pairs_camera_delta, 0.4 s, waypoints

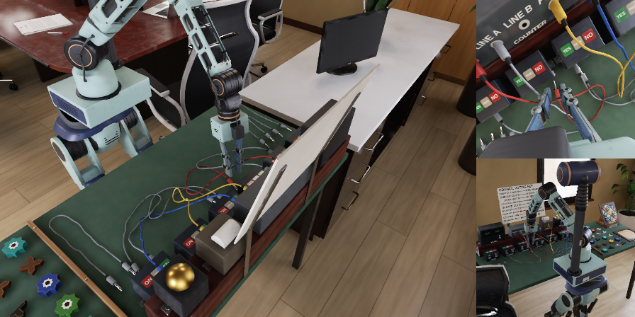R -14 29 1068, 6 83 55, -82 36 -45, 23. Base. Camera 833, 3 -74 -67

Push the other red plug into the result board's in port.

position x=+5 y=+0 z=-2 rotation rx=+0.4 ry=-4.4 rz=-4.2 grip=-5 | base forward=+0 left=+0 turn_left=+0.0
